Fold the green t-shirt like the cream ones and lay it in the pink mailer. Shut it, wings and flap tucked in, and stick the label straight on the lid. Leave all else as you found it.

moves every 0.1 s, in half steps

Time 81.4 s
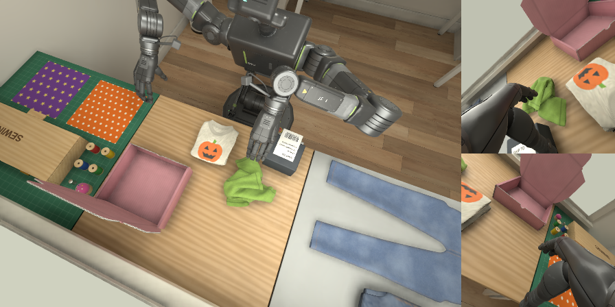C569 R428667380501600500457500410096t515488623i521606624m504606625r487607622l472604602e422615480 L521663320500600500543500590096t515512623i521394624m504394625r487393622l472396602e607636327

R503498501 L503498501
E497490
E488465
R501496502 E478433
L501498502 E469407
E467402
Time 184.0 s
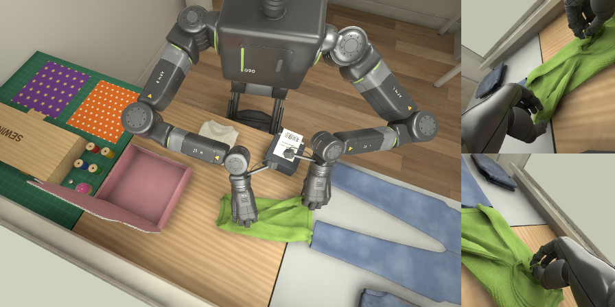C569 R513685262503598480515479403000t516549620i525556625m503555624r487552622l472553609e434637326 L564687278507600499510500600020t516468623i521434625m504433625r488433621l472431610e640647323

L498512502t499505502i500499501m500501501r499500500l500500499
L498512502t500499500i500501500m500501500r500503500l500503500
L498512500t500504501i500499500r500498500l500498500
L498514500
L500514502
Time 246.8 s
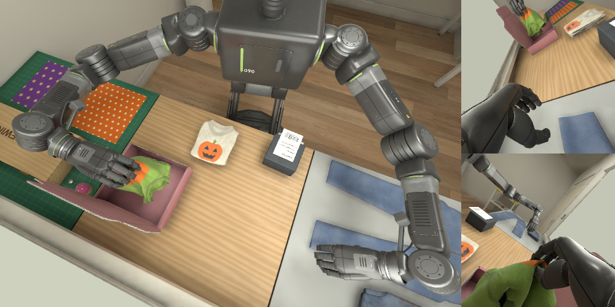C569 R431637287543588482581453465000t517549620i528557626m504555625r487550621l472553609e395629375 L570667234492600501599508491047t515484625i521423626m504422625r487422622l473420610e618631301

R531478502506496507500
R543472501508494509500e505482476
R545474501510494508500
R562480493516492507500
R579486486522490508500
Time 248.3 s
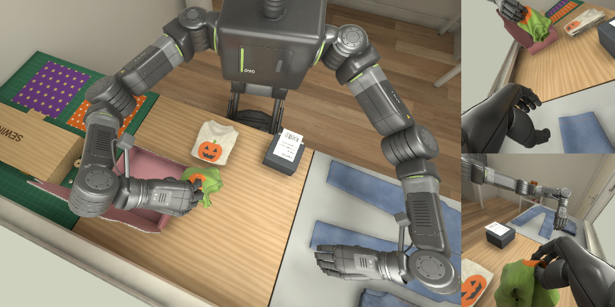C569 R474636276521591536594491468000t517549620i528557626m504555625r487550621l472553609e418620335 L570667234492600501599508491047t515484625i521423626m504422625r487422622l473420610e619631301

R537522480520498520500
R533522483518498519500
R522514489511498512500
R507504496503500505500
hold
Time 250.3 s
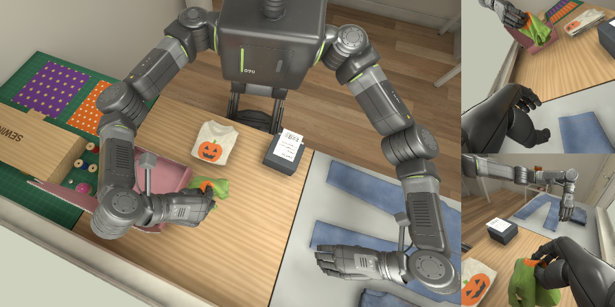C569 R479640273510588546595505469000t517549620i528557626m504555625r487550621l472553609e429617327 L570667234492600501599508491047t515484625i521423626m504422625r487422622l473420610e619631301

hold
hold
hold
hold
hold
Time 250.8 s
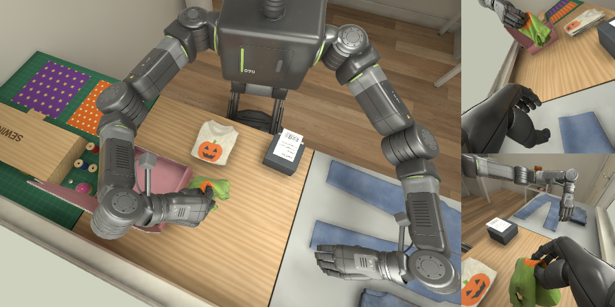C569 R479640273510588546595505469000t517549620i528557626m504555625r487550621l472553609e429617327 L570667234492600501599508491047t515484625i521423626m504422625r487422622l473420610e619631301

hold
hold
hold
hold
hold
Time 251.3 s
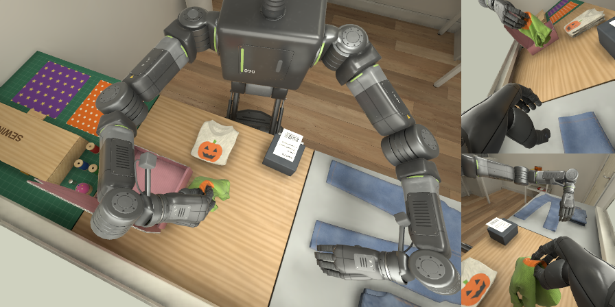C569 R479640273510588546595505469000t517549620i528557626m504555625r487550621l472553609e429617327 L570667234492600501599508491047t515484625i521423626m504422625r487422622l473420610e619631301

hold
hold
hold
hold
hold
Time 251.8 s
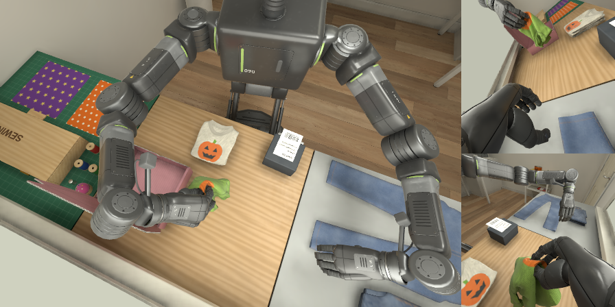C569 R479640273510588546595505469000t517549620i528557626m504555625r487550621l472553609e429617327 L570667234492600501599508491047t515484625i521423626m504422625r487422622l473420610e619631301

hold
hold
hold
hold
hold
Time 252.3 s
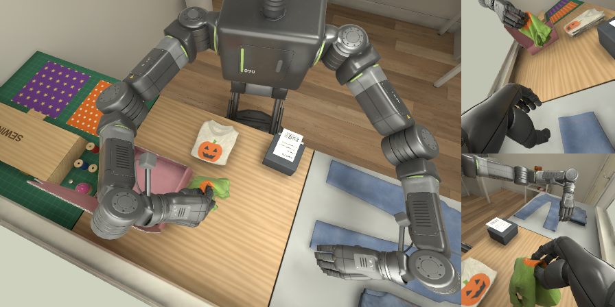C569 R479640273510588546595505469000t517549620i528557626m504555625r487550621l472553609e429617327 L570667234492600501599508491047t515484625i521423626m504422625r487422622l473420610e619631301

hold
hold
hold
hold
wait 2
R534500495493500493500e509500494 L520488500500500502500
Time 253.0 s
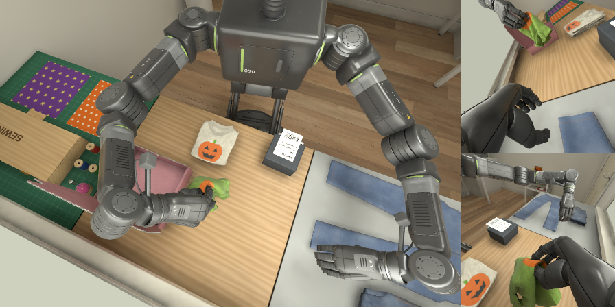C569 R479640273510588546595505469000t517549620i528557626m504555625r487550621l472553609e429617327 L570667234492600501599508491047t515484625i521423626m504422625r487422622l473420610e619631301

R567500488485498487500 L544478497500498502500
R591500486480496484500 L560470496500496502500
R593500483480498482500 L560472496500496502500
R593502483480498482500 L558472496500496502500
R589504484480498482500e531518483 L555472497
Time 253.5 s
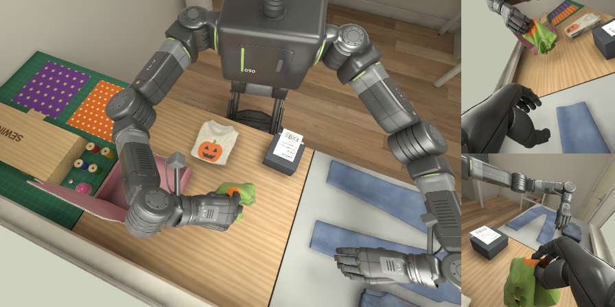C569 R497640269520592535595491471000t517549620i528557626m504555625r487550621l472553609e434621324 L581662233490599501599510493047t515484625i521423626m504422625r487422622l473420610e621628302

R585504485482498483500e532516485 L549474500498498500500
R581504488484500483500e532518485 L542478504498498502500
R579508488485502485500e534524485 L538482507500496502500
R579506486485502485500e536522487 L534480505500496502500
R581508486485500485500e542522485 L534480507
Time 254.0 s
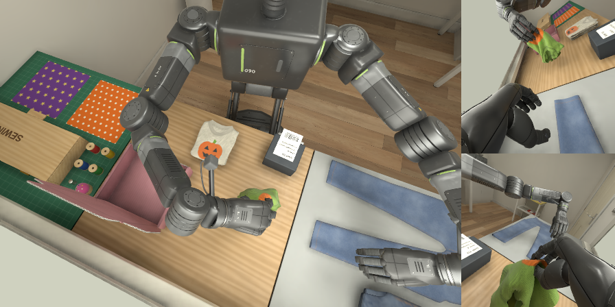C569 R518642264532592522593474474000t517549620i528557626m504555625r487550621l472553609e442625320 L592658232488599500599512495047t515484625i521423626m504422625r487422622l473420610e624625303

R579508486485500485500e544522485 L536480507500498502500
R581508488485500485500e544522487 L536482507500498502500
R581508488487500484500 L534482505501498504500
R583514485487500484500 L522486506
R583518485489502484500
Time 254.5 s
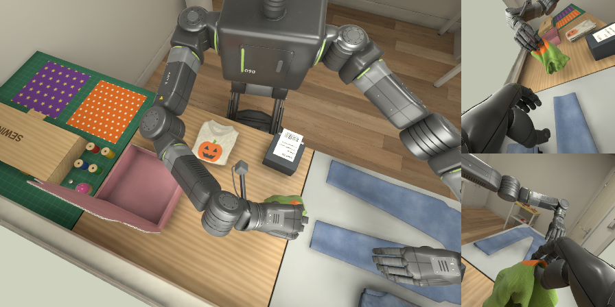C569 R541645259544589510588459478000t517549620i528557626m504555625r487550621l472553609e453631317 L602654233486599501599514497047t515484625i521423626m504422625r487422622l473420610e626622303

R585524485491500486500
R582524483493500485500e570514492
R563534487494500489500e554506495
R533540491e530506498
R496538501495502497500e495510503
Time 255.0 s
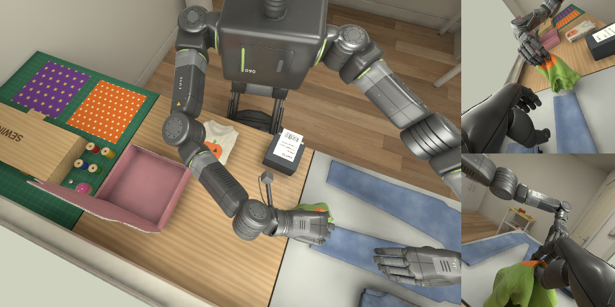C569 R558653255553585506584449481000t517549620i528557626m504555625r487550621l472553609e466634316 L602653233486599501599514497047t515484625i521423626m504422625r487422622l473420610e626622303

R469530506e467512509
R453524512496502499500
R454522514496502501500 L497498505
R469514510
hold
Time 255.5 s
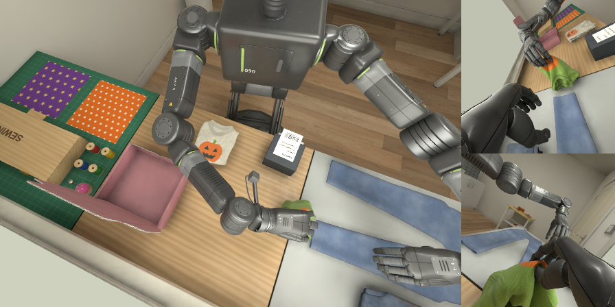C569 R550660256553585502583448481000t517549620i528557626m504555625r487550621l472553609e457638318 L601654233486599501599514497047t515484625i521423626m504422625r487422622l473420610e626622303

hold
hold
hold
hold
hold
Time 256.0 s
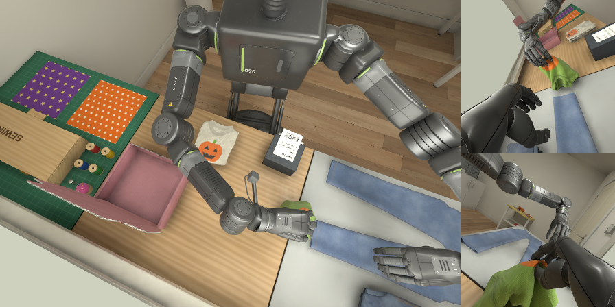C569 R550660256553585502584449481000t517549620i528557626m504555625r487550621l472553609e457638318 L602654233486599501599514497047t515484625i521423626m504422625r487422622l473420610e626622303

Rt502522488
R498496502
hold
Ri491480492l500499500
Rt502522487
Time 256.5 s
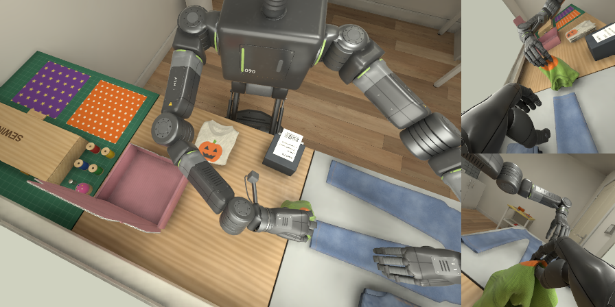C569 R550660256553585502584449481000t516550620i526559626m504555625r487550621l472553609e457638318 L602654233486599501599514497047t515484625i521423626m504422625r487422622l473420610e626622303

Rr500499500
Ri499474489
Rt504523487m501490496
hold
hold
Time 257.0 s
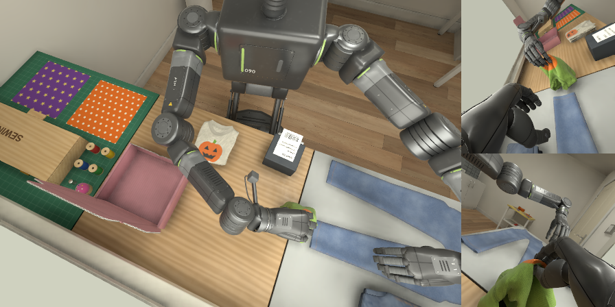C569 R550660256553585502584449481000t518549620i523562627m503552624r487549621l472552609e457638318 L602654233486599501599514497047t515484625i521423626m504422625r487422622l473420610e626622303

Rr500499500l500499500
hold
hold
Ri496473489
hold
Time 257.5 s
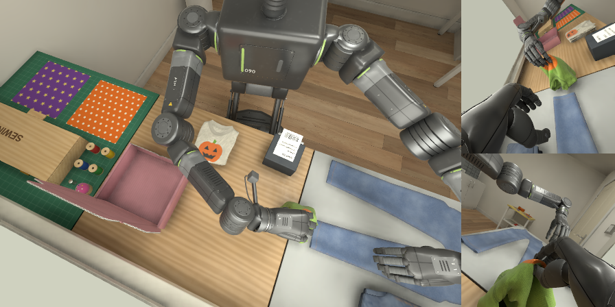C569 R550660256553585502584449481000t519549620i524561627m503551624r487549621l472551609e457638318 L602654233486599501599514497047t515484625i521423626m504422625r487422622l473420610e626622303

hold
Rt501524486m501493496
hold
hold
hold
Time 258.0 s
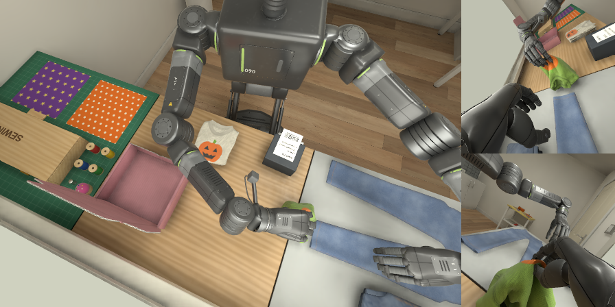C569 R550660256553585502584449481000t519549620i526560627m503551624r487549621l472551609e457638318 L602654233486599501599514497047t515484625i521423626m504422625r487422622l473420610e626622303

hold
hold
hold
hold
hold
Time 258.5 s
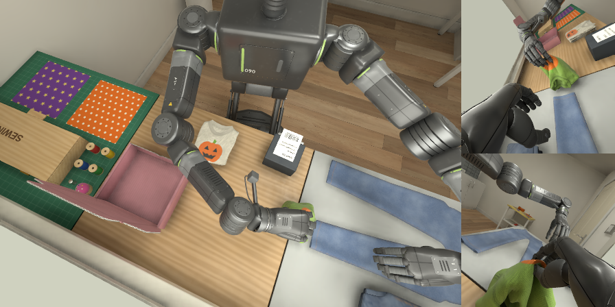C569 R550660256553585502584449481000t519549620i526560627m503551624r487549621l472551609e457638318 L602654233486599501599514497047t515484625i521423626m504422625r487422622l473420610e626622303

hold
hold
hold
hold
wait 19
R492508502498502500500
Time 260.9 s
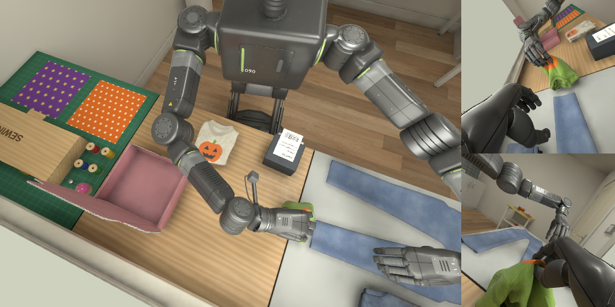C569 R550660256553585502584449481000t519549620i526560627m503551624r487549621l472551609e457638318 L602654233486599501599514497047t515484625i521423626m504422625r487422622l473420610e626622303

R488520500496502501500
R485528499496504501500
R485526495496504501500
R470522494496502501500
R455518491494502501500
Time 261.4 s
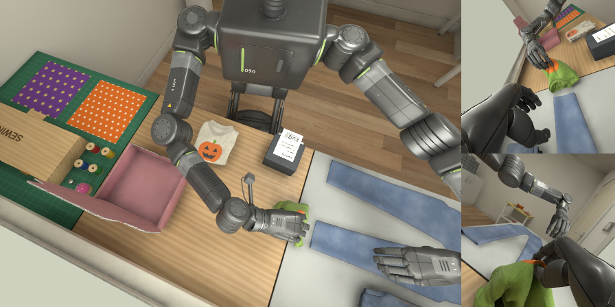C569 R546666255552585499584449480000t519549620i526560627m503551624r487549621l472551609e454642320 L602654233486599501599514497047t515484625i521423626m504422625r487422622l473420610e626622303

R445516489
R444514487496504501500
R447512492496504501500
R448510496e472504512
R451508500496502501500e470502512
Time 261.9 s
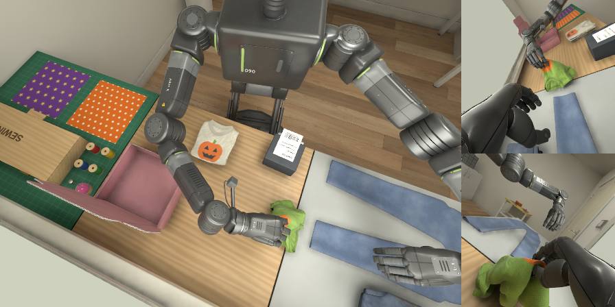C569 R534670252551586494583449480000t519549620i526560627m503551624r487549621l472551609e448644323 L602654233486599501599514497047t515484625i521423626m504422625r487422622l473420610e626622303

R451508500496502501500e472504512
R451508502496504501500e472506514
R453508501e476506513
R467504501
hold
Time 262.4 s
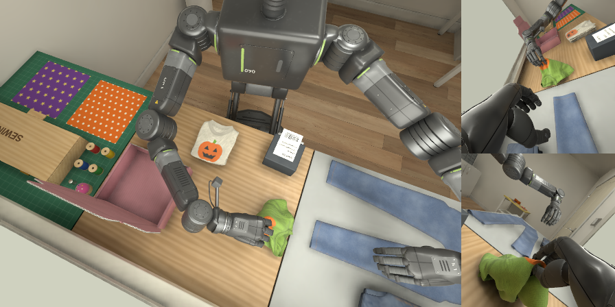C569 R523672252551586491583449479000t519549620i526560627m503551624r487549621l472551609e441645326 L601654233486599501599514497047t515484625i521423626m504422625r487422622l473420610e626622303

hold
hold
hold
hold
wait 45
R483508508498502502500
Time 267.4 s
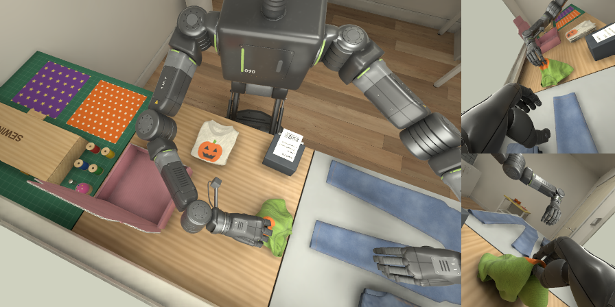C569 R523672252551586491583449479000t519549620i526560627m503551624r487549621l472551609e441645326 L602654233486599501599514497047t515484625i521423626m504422625r487422622l473420610e626622303

R467520511497504505500
R456530515497504505500
R458530515497502505500
R464532513497500507500
R472532512499500506500
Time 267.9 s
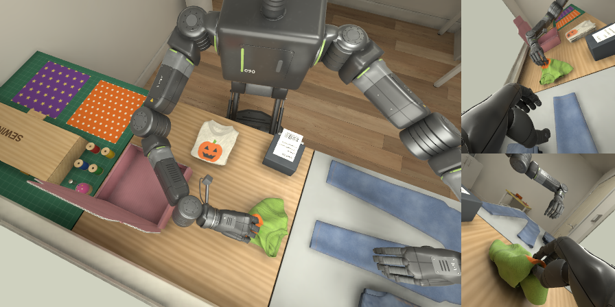C569 R514680254546588488585452479000t519550620i526560627m503551624r487549621l472551609e435648330 L602654233486599501599514497047t515484625i521423626m504422625r487422622l473420610e626622303

R478532511501500506500
R478532511
R480536510501500506500
R484540509502500508500e498502502
R489526506502500510500t500515492i494480492m501496498r500502500l500502500
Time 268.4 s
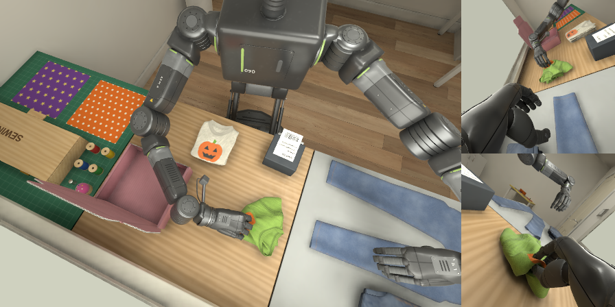C569 R509689256542590489588457478000t519549620i526560627m503551624r487549621l472551609e433651333 L602653233486599501599514497047t515484625i521423626m504422625r487422622l473420610e626622303

R493508504502500510500t497500500i495488496m501501500r500506500l500505500
R495498503502500510500t497484504i496501498m501510501r500510500l500511500
R496498503502500510500t497487504i497496498m500506501r500507500l500506500
R496496501502500508500t496480504i497501498m500511501r500509500l499509500
R496496503502500508500i498500499m500504500r500504500l500503500
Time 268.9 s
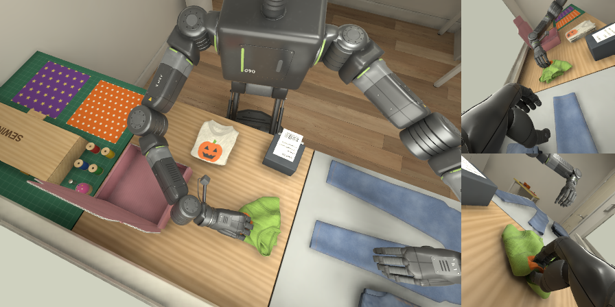C569 R508689256535593491591464477011t515534624i521560625m504561625r487560621l471562609e433648331 L602654233486599501599514497047t515484625i521423626m504422625r487422622l473420610e626622303

R493496506502500510500t498483501i499507500m500507500r500508500l500508500
R491494506502500510500t498490500i500503500m500501500r500502500l501502500
R489492504502500510500t499488499i501507500m500506500r500507500l501507500
R489494504504500509500t500498499i501503500m500503500r500503500l501503500
R489492504502500510500t501498500i500508501m500508500r500508500l500508500
